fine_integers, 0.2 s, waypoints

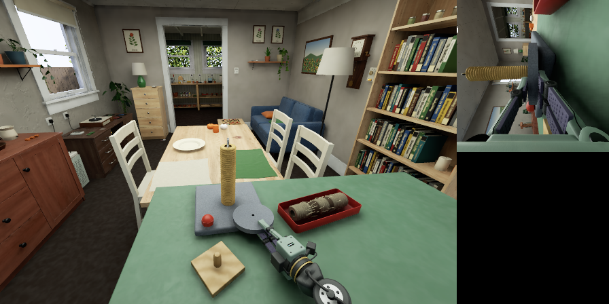R 696 -4 50, 80 59 -10, -8 -6 -99, 16. Base. Camera 246 18 519, 89 18 -42, 20 -98 0
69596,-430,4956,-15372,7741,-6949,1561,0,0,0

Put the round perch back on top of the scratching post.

70774,-1213,12956,-15425,7696,-6974,0,39,46,1
